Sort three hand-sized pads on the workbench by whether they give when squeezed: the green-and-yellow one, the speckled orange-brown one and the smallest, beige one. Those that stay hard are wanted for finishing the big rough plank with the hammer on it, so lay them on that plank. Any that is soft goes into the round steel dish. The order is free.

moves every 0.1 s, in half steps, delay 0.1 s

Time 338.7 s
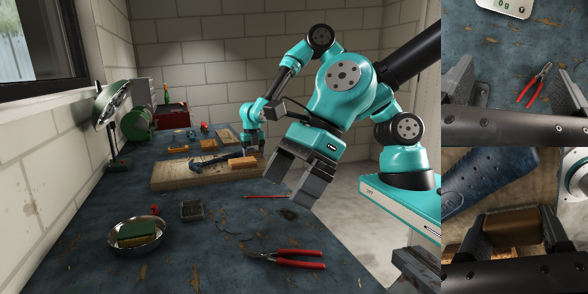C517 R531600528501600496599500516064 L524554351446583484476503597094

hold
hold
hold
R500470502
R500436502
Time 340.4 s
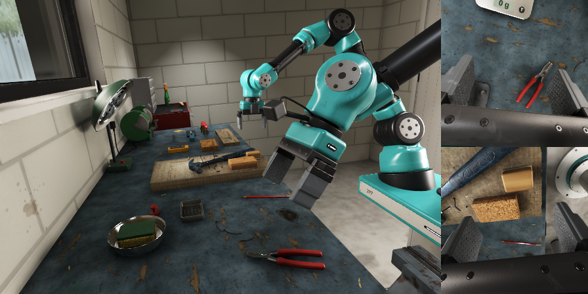C517 R531567529495600497599505516094 L524554351446583484476503597094

hold
hold
hold
hold
hold
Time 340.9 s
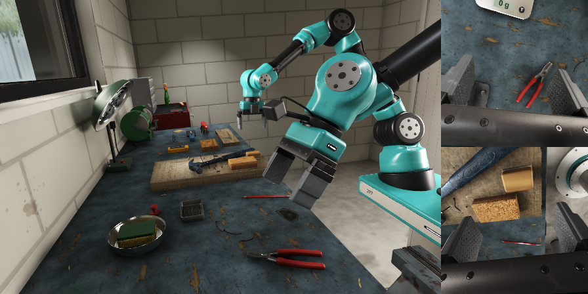C517 R531567529495600497599505516094 L524554351446583484476503597094

done
